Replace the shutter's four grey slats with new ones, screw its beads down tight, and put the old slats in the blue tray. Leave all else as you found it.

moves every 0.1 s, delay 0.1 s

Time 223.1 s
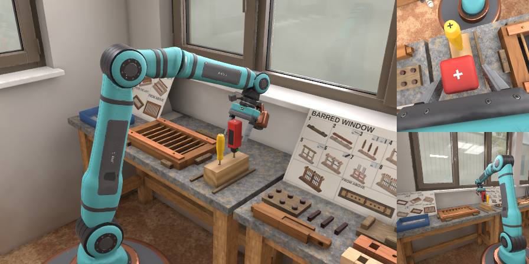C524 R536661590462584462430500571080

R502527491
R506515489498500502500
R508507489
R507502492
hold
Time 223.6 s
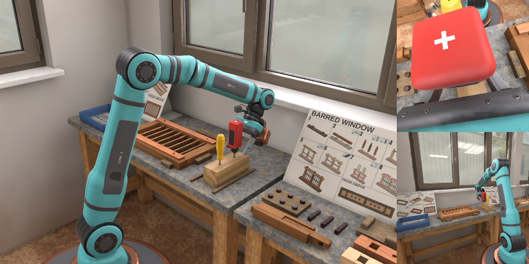C524 R537672586454577455430500571080

hold
hold
hold
R499495503500500500503
R499491509500500500505
R501482518
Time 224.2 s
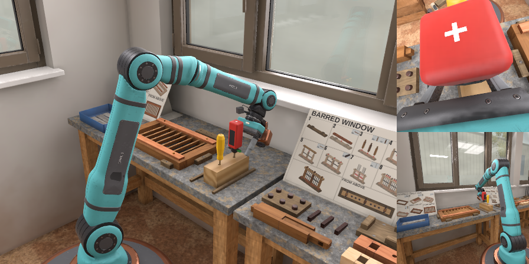C524 R539672586454577455430500571085

R504473525
R512460528501500499500
R518451527503500497500
R513445516509500491500
R503444505515500485504
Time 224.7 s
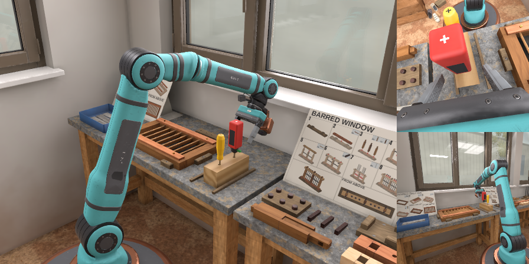C524 R542661595455578456430500571085

R493444494519500480500
R489447490521500478500
R490454490519500480500
R492462492516500483500
R494472494512500488500
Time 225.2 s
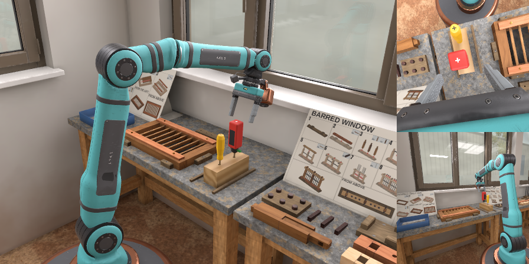C524 R541640595476594476430500571089

R496481496508500492500
R497489497505500495500
R498494498
hold
hold
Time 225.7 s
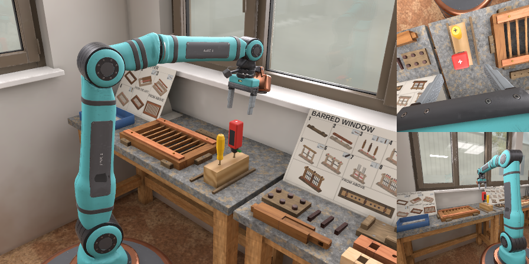C524 R540632593488598488430500571089

hold
hold
hold
hold
hold
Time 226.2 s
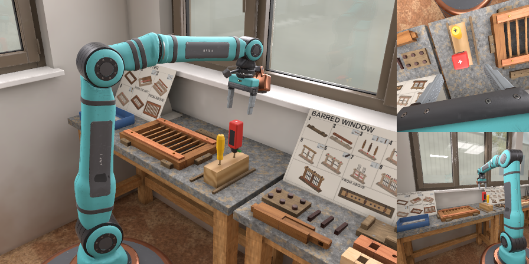C524 R540632593488599488430500571089

hold
hold
hold
hold
hold
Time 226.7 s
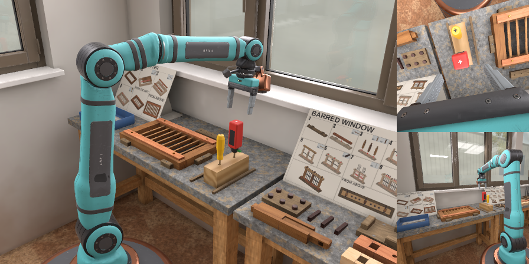C524 R540632593488599488430500571089

done
